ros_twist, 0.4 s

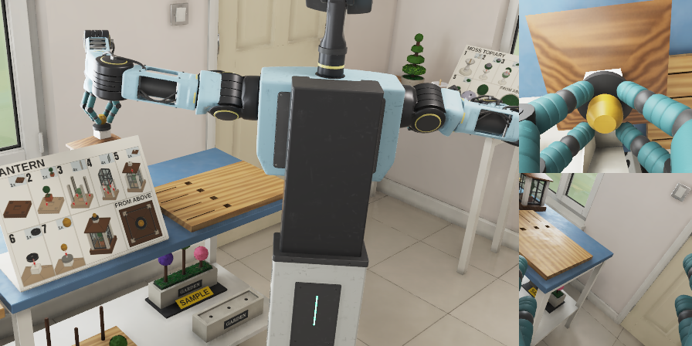R 490 -313 317, 30 95 -12, 88 -22 43, 112, tips 19 -66 131, 19 66 131, -19 66 131, -19 -66 131. L 348 623 277, -1 0 -100, 62 -79 0, 16, tips 19 16 131, 19 -16 131, -19 -16 131, -19 16 131. Base. Camera -1341 139 879, 91 1 -41, 3 -100 5

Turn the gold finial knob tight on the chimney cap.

right_twist: {linear: {x: 0.000, y: 0.000, z: 0.000}, angular: {x: 0.00, y: 0.00, z: 0.00}}
right_gripper: {position: 0.112}
right_thumb: {thumb_x: 0.000, thumb_y: 0.000, thumb_z: 0.000}
right_index: {index_x: 0.000, index_y: 0.000, index_z: 0.000}
right_middle: {middle_x: 0.000, middle_y: 0.000, middle_z: 0.000}
right_ring: {ring_x: 0.000, ring_y: 0.000, ring_z: 0.000}
left_twist: {linear: {x: 0.000, y: 0.000, z: -0.002}, angular: {x: 0.01, y: 0.00, z: 2.06}}
left_gripper: {position: 0.016}
left_thumb: {thumb_x: 0.000, thumb_y: 0.000, thumb_z: 0.000}
left_index: {index_x: 0.000, index_y: 0.000, index_z: 0.000}
left_middle: {middle_x: 0.000, middle_y: 0.000, middle_z: 0.000}
left_ring: {ring_x: 0.000, ring_y: 0.000, ring_z: 0.000}
cmd_vel: {linear: {x: 0.000, y: 0.000}, angular: {z: 0.000}}
